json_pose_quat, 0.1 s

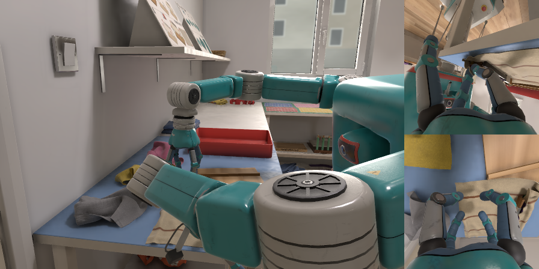R 550 -86 77, 1 0 -100, -67 74 0, 44, tips 0 -29 123, 29 0 123, 0 28 123, -28 0 123. L 409 140 34, -62 -39 -68, 75 -4 -66, 0, tips 0 8 126, 76 0 122, 0 -4 127, -75 0 122. Base. Camera 405 646 371, 12 -96 -24, -99 -13 0
{"right": {"position": [0.550, -0.086, 0.077], "rotation": [0.003, -0.359, 0.933, -0.001], "gripper": 0.044, "thumb": [0.000, -0.029, 0.123], "index": [0.029, 0.000, 0.123], "middle": [0.000, 0.028, 0.123], "ring": [-0.028, 0.000, 0.123]}, "left": {"position": [0.409, 0.140, 0.034], "rotation": [0.108, -0.611, -0.685, 0.382], "gripper": 0.000, "thumb": [0.000, 0.008, 0.126], "index": [0.076, 0.000, 0.122], "middle": [0.000, -0.004, 0.127], "ring": [-0.075, 0.000, 0.122]}, "base": [0.000, 0.000, 0.000]}

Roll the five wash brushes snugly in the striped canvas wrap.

{"right": {"middle": [0.000, 0.029, 0.123], "ring": [-0.029, 0.000, 0.123]}, "left": {"position": [0.414, 0.139, 0.031], "rotation": [0.142, -0.592, -0.679, 0.409], "thumb": [0.000, -0.022, 0.105], "middle": [0.000, 0.036, 0.096]}}
